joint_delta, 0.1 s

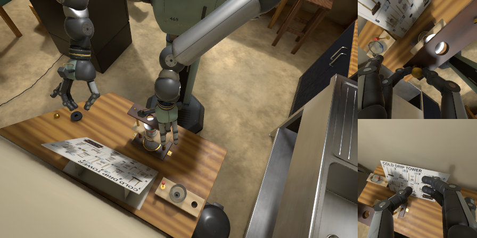R joints 140 60 -124 125 -65 -12 -120, 592 -299 441, 67 0 -74, 1 -100 1, 19, tips 0 -20 144, 23 18 146, 0 18 146, -23 102 129. L joints 130 -5 -135 87 -42 41 -154, 555 -23 325, 1 0 -100, -93 -37 -1, 17, tips 0 18 143, 23 -78 145, 0 -17 145, -23 -82 144. Torso joints 793. Base. Camera 900 13 1039, -46 2 -89, -13 99 9

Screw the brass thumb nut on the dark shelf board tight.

R500500500501500500501501t500500500i500500500m500500500r500500500 L507501495504509505471485t500470482i500500500m500546468r500500500 B500500500
